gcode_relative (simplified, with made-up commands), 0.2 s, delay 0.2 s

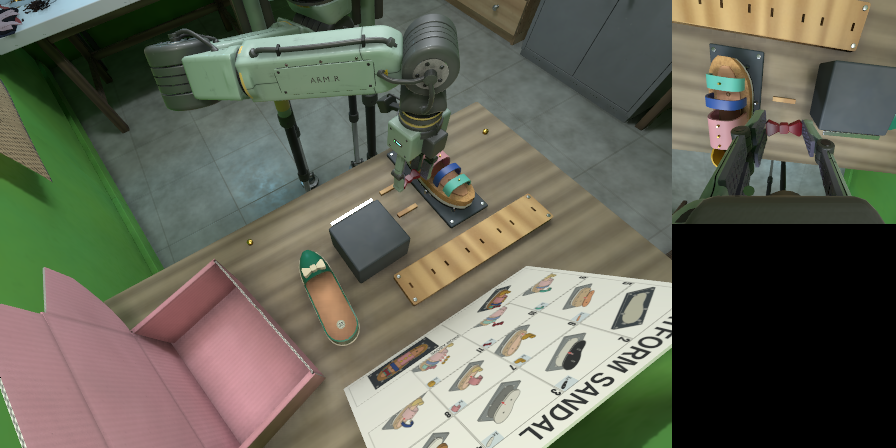R 603 75 928, 0 0 -100, 41 -91 0, 45. Base. Camera 945 -100 1441, -48 2 -88, 24 96 -11

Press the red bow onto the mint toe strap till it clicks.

G91 G1 X4.1 Y38.6 Z-9.7 A0.2 B0.0 C-4.4 S33.1
